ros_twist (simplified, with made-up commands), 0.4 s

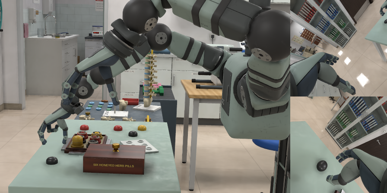R 669 -80 71, -2 -1 -100, 100 5 -2, 52, tips 12 7 104, 20 72 105, 5 72 105, -8 34 55. L 468 378 308, 0 0 -100, -100 0 0, 81, tips 13 10 103, 18 -89 104, 3 -89 105, -11 -90 102. Base. Camera 329 1215 482, 3 -98 -19, -100 -4 3

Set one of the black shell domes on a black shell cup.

right_twist: {linear: {x: 0.012, y: 0.028, z: -0.025}, angular: {x: 0.00, y: -0.01, z: -0.11}}
right_gripper: {position: 0.053}
right_thumb: {thumb_x: 0.000, thumb_y: 0.000, thumb_z: 0.000}
right_index: {index_x: 0.000, index_y: 0.000, index_z: 0.000}
right_middle: {middle_x: 0.000, middle_y: 0.000, middle_z: 0.000}
right_ring: {ring_x: 0.000, ring_y: 0.000, ring_z: 0.000}
left_twist: {linear: {x: 0.000, y: -0.001, z: 0.000}, angular: {x: 0.00, y: 0.00, z: 0.00}}
left_gripper: {position: 0.081}
left_thumb: {thumb_x: 0.000, thumb_y: 0.000, thumb_z: 0.000}
left_index: {index_x: 0.000, index_y: 0.000, index_z: 0.000}
left_middle: {middle_x: 0.000, middle_y: 0.000, middle_z: 0.000}
left_ring: {ring_x: 0.000, ring_y: 0.000, ring_z: 0.000}
cmd_vel: {linear: {x: 0.000, y: 0.000}, angular: {z: 0.000}}
